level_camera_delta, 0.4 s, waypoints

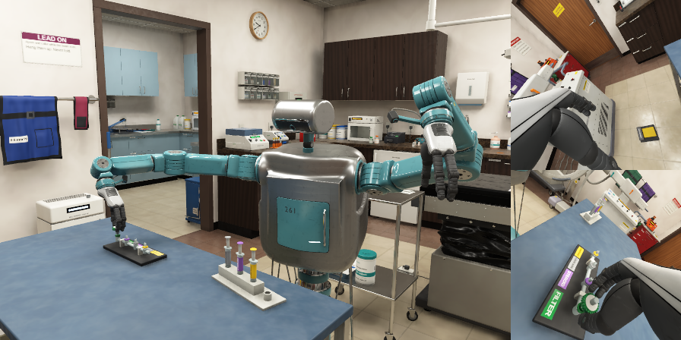R -486 425 1315, 0 100 0, 59 0 -81, 37, tips 15 21 124, 24 73 126, 6 73 125. L 377 172 799, 0 100 0, 10 0 100, 96, tips 15 12 123, 21 -106 124, 4 -106 125. Base. Camera 508, 0 17 99, 100 0 0

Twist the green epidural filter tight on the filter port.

R500500500500500500489t500505500i500493500m500494500 L501500500500500500500 B499500500
